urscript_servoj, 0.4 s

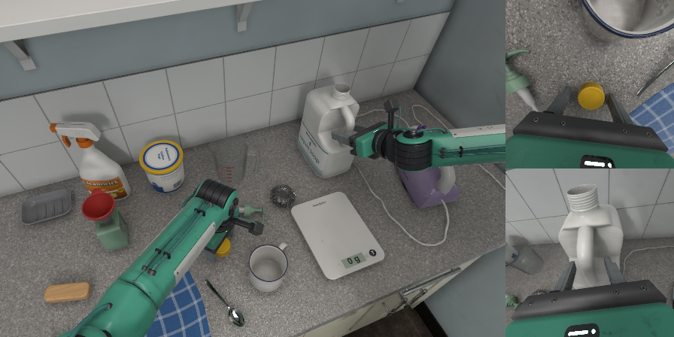R joints 80 40 -102 99 12 -49 -92, 753 -154 1077, 87 16 -47, 18 -98 -1, 55. L joints 69 40 -90 85 75 -75 86, 633 242 922, 0 0 -100, -63 78 0, 71. Torso joints 784. Camera 251 330 1717, 57 -25 -78, -37 -93 3
servoj([1.3999, 0.6939, -1.7772, 1.7363, 0.2081, -0.8520, -1.6014]) # right
rq_move(128) # right
servoj([1.2051, 0.6916, -1.5650, 1.4782, 1.3025, -1.3168, 1.4995]) # left
rq_move(90) # left
set_torso([0.784])

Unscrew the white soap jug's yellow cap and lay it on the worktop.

servoj([1.4279, 0.7616, -1.7775, 1.8777, 0.2209, -0.9244, -1.6040]) # right
servoj([1.2776, 0.7223, -1.5677, 1.5422, 1.3490, -1.3685, 1.5218]) # left
set_torso([0.783])
